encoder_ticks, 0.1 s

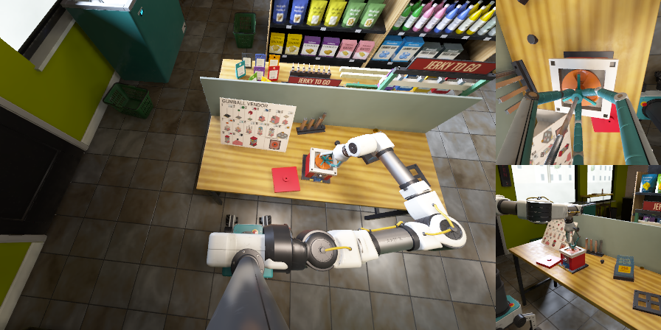R joints 93 86 -99 105 -92 69 56, 475 -424 175, 22 7 -97, -78 61 -13, 17, tips 0 -15 199, 13 7 199, -13 7 199. Torso joints 366. Base. Camera 57 -10 1125, 36 2 -93, 3 -100 -1
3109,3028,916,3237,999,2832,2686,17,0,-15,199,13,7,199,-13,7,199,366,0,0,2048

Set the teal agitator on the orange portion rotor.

3107,3027,915,3236,998,2829,2685,4,0,-15,198,11,6,199,-12,6,199,366,0,0,2048
